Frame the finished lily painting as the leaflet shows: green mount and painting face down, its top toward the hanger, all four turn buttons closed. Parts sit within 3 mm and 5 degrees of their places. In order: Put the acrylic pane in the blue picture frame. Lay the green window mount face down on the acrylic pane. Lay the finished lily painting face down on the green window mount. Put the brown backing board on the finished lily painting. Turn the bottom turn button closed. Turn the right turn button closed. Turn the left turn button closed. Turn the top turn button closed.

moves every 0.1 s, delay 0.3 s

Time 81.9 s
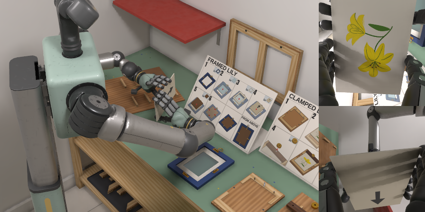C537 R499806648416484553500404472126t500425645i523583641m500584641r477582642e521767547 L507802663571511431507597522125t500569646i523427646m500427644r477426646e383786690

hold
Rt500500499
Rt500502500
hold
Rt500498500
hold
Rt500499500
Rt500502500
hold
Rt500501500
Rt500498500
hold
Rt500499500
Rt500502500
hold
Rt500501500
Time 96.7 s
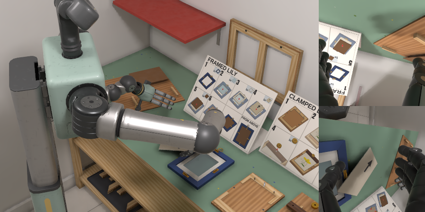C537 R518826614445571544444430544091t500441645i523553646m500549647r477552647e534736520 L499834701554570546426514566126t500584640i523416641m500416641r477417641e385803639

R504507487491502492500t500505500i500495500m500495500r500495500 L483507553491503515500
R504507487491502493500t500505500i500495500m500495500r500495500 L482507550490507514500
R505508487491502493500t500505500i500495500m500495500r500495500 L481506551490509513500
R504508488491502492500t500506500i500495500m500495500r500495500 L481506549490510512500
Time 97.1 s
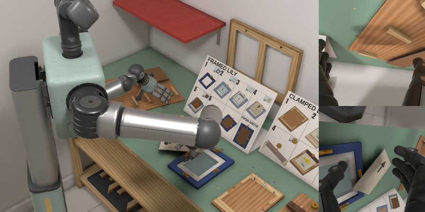C537 R521830609455582534438443554080t500446645i523546646m500544647r477546647e535732520 L494839723534584543421500561126t500584640i523416641m500416641r477417641e405809643

R504507488491502492500t500505500i500495500m500495500r500495500e502492511 L480504550491511511500
R504508488491502492500t500505500i500495500m500495500r500495500 L481503548491512511500
R503510487491502492500t500505500i500495500m500495500r500495500 L482503546491512510500
R504511487491502492500t500505500i500495500m500495500r500495500 L483502545492513509500
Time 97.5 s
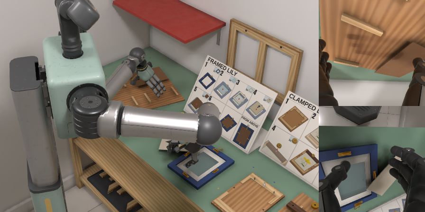C537 R523834603466591524434458563069t500452645i523540646m500538647r477540647e535730522 L486843744520594526431495572126t500584640i523416641m500416641r477417641e430809653

R504512487492502493500t500505500i500495500m500495500r500495500 L484501543492513508500
R503512490493501495500t500505500i500495500m500495500r500495500 L486501536493511507500
R502512492495501496500t500505500i500495500m500495500r500495500 L488501529495510506500
R501509495498501497500t500505500i500495500m500495500r500495500 L492500519497507504500
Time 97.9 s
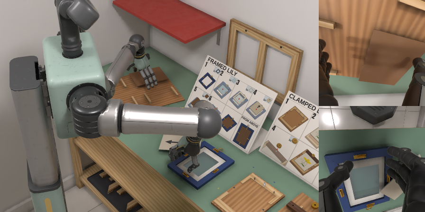C537 R526839598478597512432476570058t500457645i523535646m500532647r477534647e536728527 L478845765509599509447497585126t500584640i523416641m500416641r477417641e438800677

R499505497499500499500t500505500i500495500m500495500r500495500 L495498510499504502500
Rt500505500i500495500m500495500r500495500 L497498503
R499500499t500505500i500495500m500495500r500495500
Rt500505500i500495500m500495500r500495500
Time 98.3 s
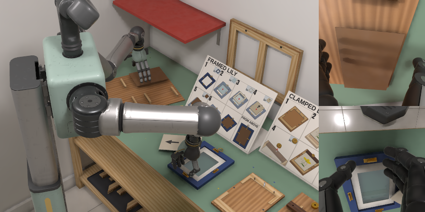C537 R527843595484599505433485572048t500462645i523530646m500527647r477530647e536729530 L472846778501600500459501591126t500584640i523416641m500416641r477417641e439789695

Rt500505500i500495500m500495500r500495500
Rt500505500i500495500m500495500r500495500
Rt500505500i500495500m500495500r500495500
Rt500505500i500495500m500495500r500495500
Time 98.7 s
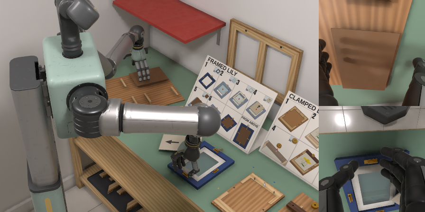C537 R527844595484599505432486572036t500467645i523523646m500521647r477523647e536730531 L471846780500600499461501592126t500584640i523416641m500416641r477417641e438788696

Rt500505500i500495500m500495500r500495500
Rt500505500i500495500m500495500r500495500
Rt500505500i500495500m500495500r500495500
Rt500505500i500495500m500495500r500495500
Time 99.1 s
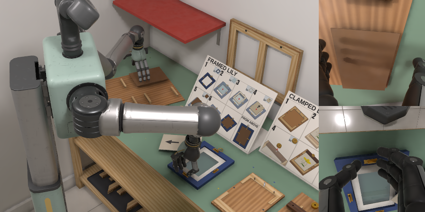C537 R527844595484599505432486572024t500473645i523517646m500515647r477517647e536730531 L471846780500600499461501592126t500584640i523416641m500416641r477417641e438788696

Rt500505500i500495500m500495500r500495500
Rt500505500i500495500m500495500r500495500
Rt500505500i500495500r500495500
Rt500505500i500495500r500495500
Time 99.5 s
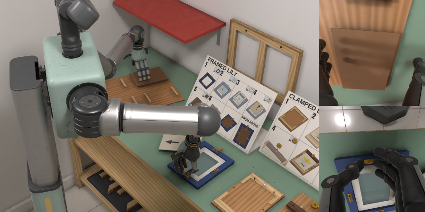C537 R527844595484599505432486572013t500478645i523511647m500509647r477511647e536730531 L471846780500600499461501592126t500584640i523416641m500416641r477417641e438788696

Rt500505500i500497500r500497500
Rt500501500i500507500m500509500r500508500 L499499497t500498502i500502502m500503502r500502502
Rt500497500i500512500m500512500r500512500 L499499491500498499500t500495504i500506504m500507504r500505504
Rt500492500i500514500m500514500r500514500 L499498482501495498500t500491505i500509505m500510505r500509505
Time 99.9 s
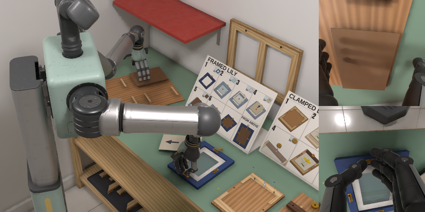C537 R527844595484599505432486572003t500484645i523506647m500505647r477506647e536730531 L471846780500600499461501592126t500584640i523416641m500416641r477417641e438788696

Rt500490500i500513500m500513500r500513500 L498498470502491497500t500488504i500511504m500511504r500511504
Rt500488500i500513500m500513500r500512500 L498498459502487497500t500488502i500512502m500511502r500512502
Rt500488500i500512500m500512500r500512500 L501497450502484496500t500492501i500510501m500510501r500511501
Rt500488500i500512500m500512500r500512500 L505496448501482495500t500498500i500509500m500509500r500510500
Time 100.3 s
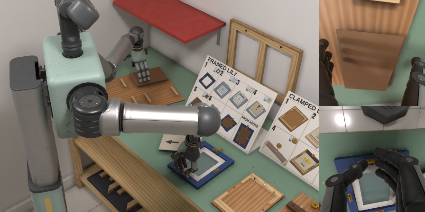C537 R527844595484599505432486572014t500483645i523515647m500515647r477515647e536730531 L472846776502600500458501591126t500581642i523421644m500422644r477421644e438792692

Rt500488500i500512500m500512500r500512500 L510496449500481496500i500509500m500509500r500510500
Rt500487500i500512500m500512500r500512500 L516495451500482497500t500498500i500510500m500510500r500510500e488513463
Rt500487500i500512500m500512500r500512500 L521494454500482497500t500494500i500511500m500511500r500510500e486510471
Rt500487500i500512500m500512500r500512500 L525494455499482498500t500490500i500511500m500511500r500511500e488506478
